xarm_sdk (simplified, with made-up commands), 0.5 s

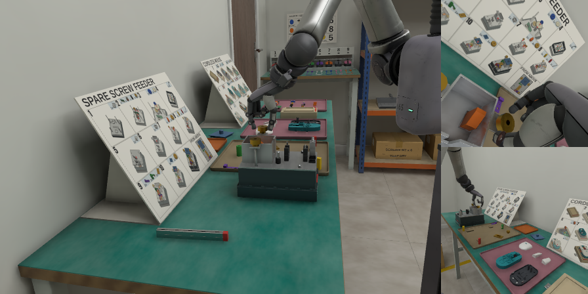R 459 -49 145, -1 0 -100, 79 -62 0, 19, tips 12 18 104, 12 61 105, 5 36 62, -9 34 56. Base. Camera 614 802 369, -6 -95 -30, -99 8 -6
arm.set_servo_cartesian([459.1, -48.9, 144.7, -179.7, 0.5, 52.0])
arm.set_gripper_position(196)
arm.move_thumb(12.2, 17.5, 104.4)
arm.move_index(12.5, 61.4, 105.5)
arm.move_middle(5.4, 36.1, 61.8)
arm.move_ring(-8.6, 34.1, 55.5)
base.move(0.0, 0.0, 0.0)

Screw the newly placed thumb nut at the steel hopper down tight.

arm.set_servo_cartesian([456.6, -48.1, 144.2, -179.8, 0.4, 117.1])
arm.move_thumb(12.4, 17.6, 104.4)
arm.move_index(12.4, 61.2, 105.5)
arm.move_middle(5.3, 36.4, 61.7)
arm.move_ring(-8.6, 33.9, 54.7)
